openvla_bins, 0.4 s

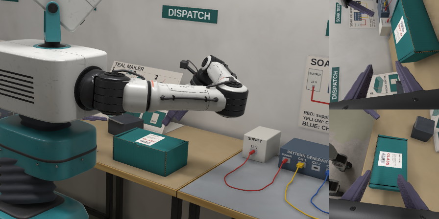R 27 34 1637, -51 67 54, 57 -21 79, 70. L -226 1 1741, 88 13 46, -19 98 8, 60. Base. Camera 1495, 5 -96 -28

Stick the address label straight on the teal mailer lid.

137 124 119 128 128 128 140 128 128 128 128 128 128 120 128 128 128
